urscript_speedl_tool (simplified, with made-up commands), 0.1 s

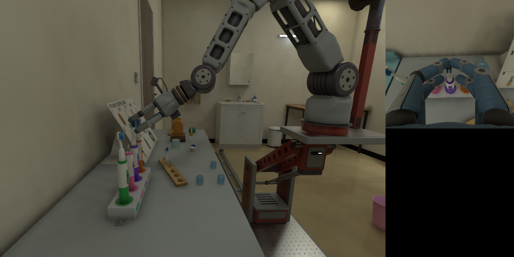R -176 123 636, -83 55 -5, -5 1 100, 0, tips 19 -7 146, 18 7 146, -18 20 146, -18 -20 146. Camera 347, 0 21 98, 100 -2 0

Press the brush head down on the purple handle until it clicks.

speedl(in_tool([-0.022, 0.002, 0.019, 0.00, 0.00, 0.00]), a=5)
rq_move(255)
set_thumb([-0.014, 0.014, -0.009])
set_index([0.000, -0.011, -0.001])
set_middle([0.000, 0.000, 0.000])
set_ring([0.000, 0.000, 0.000])
